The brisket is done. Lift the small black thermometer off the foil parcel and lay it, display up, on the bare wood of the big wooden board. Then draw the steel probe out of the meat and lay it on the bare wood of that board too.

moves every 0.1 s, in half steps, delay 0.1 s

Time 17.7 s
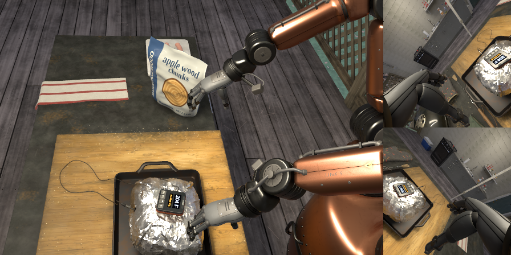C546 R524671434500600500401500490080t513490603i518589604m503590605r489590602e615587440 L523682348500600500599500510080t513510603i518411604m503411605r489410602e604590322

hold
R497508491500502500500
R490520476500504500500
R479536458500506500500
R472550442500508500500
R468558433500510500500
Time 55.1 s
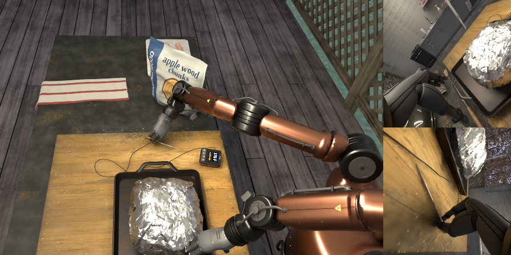C546 R485755478458590514468500405000t512530604i514548605m506537555r492535550e558689444 L523712348500600500599500511080t513510603i518411604m503411605r489410602e604620322

Rt501487501i499513500m500500502r500499504
R500500500t501490501i499510500m500500502
R506484498t501492500
R512464498i500500501m500500503
R515446495t501500500i500497500
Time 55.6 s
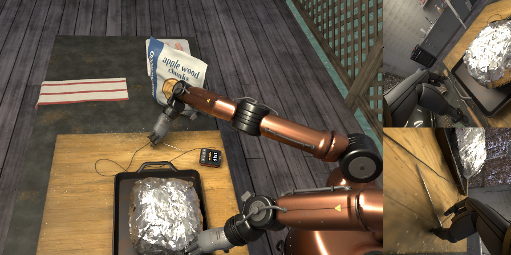C546 R486753477458590514468500405023t513515604i512564605m505537561r492534555e557686442 L523712348500600500599500511080t513510603i518411604m503411605r489410602e604620322

R517436494t500504500i500496500
R519424493e498444471
R523414492
R523410492
R523416492
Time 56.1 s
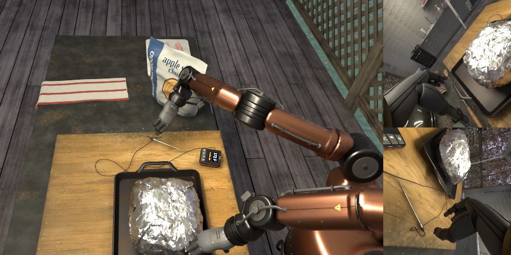C546 R491736476458590514468500405018t513518604i512561605m506537562r492534555e557673436 L523712348500600500599500511080t513510603i518411604m503411605r489410602e604619322

R517436494
R511458496
R506478498
hold
hold
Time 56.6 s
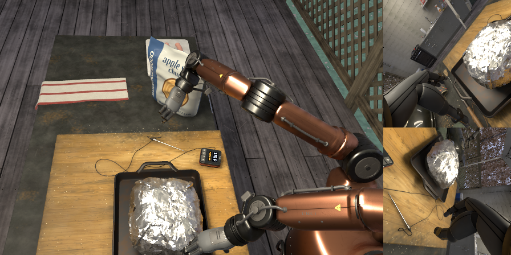C546 R495721475458590514468499405018t513518604i512561605m506537562r492534555e560661432 L523712348500600500599500511080t513510603i518411604m503411605r489410602e604619322

hold
hold
hold
hold
hold
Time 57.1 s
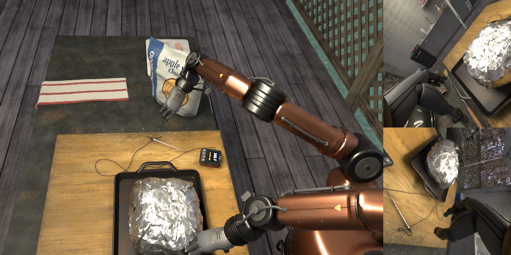C546 R495721475458590513468499405018t513518604i512561605m506537562r492534555e560662432 L523712348500600500599500511080t513510603i518411604m503411605r489410602e604619322

hold
hold
hold
hold
hold
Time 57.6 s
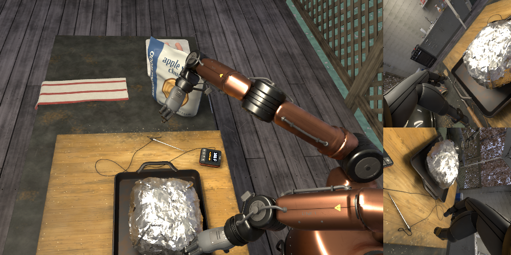C546 R495721475458590513468499405018t513518604i512561605m506537562r492534555e560662432 L523712348500600500599500511080t513510603i518411604m503411605r489410602e604619322

hold
hold
hold
hold
hold
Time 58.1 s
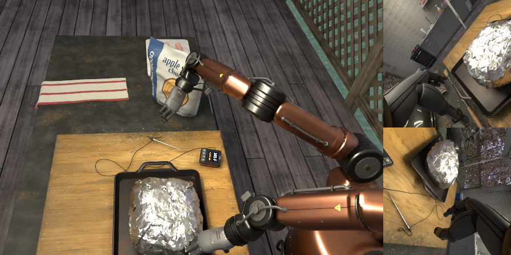C546 R495721475458590513468499405018t513518604i512561605m506537562r492534555e560662432 L523712348500600500599500511080t513510603i518411604m503411605r489410602e604619322

done
